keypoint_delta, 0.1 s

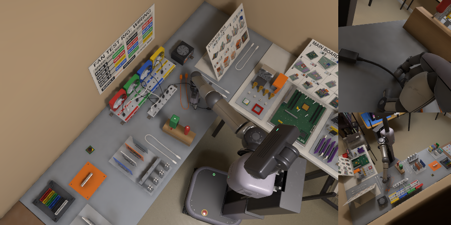R 258 1639 692, 29 95 -11, -35 -1 -94, 13, tips 15 21 90, 15 57 92, 5 36 63, -9 34 55. Base. Camera 2443, 4 93 36, 100 -5 0

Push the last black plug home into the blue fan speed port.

R500500500498500496502500504t500501500i500500500m500500500r500500500 B500500500
